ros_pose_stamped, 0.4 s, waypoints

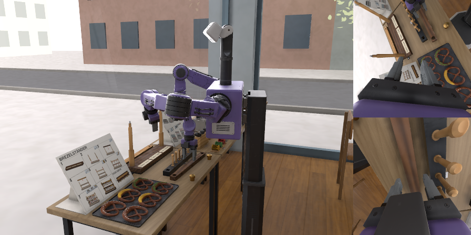R 281 -200 62, 0 0 -100, 96 -26 0, 58. L 412 113 354, 13 -58 -81, -53 65 -55, 46. Base. Camera -68 1631 792, 22 -94 -24, -97 -22 -1
right_pose: {position: {x: 0.2810, y: -0.2002, z: 0.0623}, orientation: {x: -0.795, y: -0.607, z: 0.000, w: 0.000}}
right_gripper: {position: 0.0583}
left_pose: {position: {x: 0.4118, y: 0.1135, z: 0.3539}, orientation: {x: 0.283, y: -0.907, z: 0.311, w: 0.026}}
left_gripper: {position: 0.0463}
base: {forward: 0.0000, left: 0.0000, turn_left: 0.000}

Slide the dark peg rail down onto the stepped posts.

right_pose: {position: {x: 0.2802, y: -0.1997, z: 0.0168}, orientation: {x: -0.794, y: -0.608, z: -0.001, w: 0.000}}
left_pose: {position: {x: 0.4114, y: 0.1135, z: 0.3540}, orientation: {x: 0.283, y: -0.907, z: 0.311, w: 0.026}}
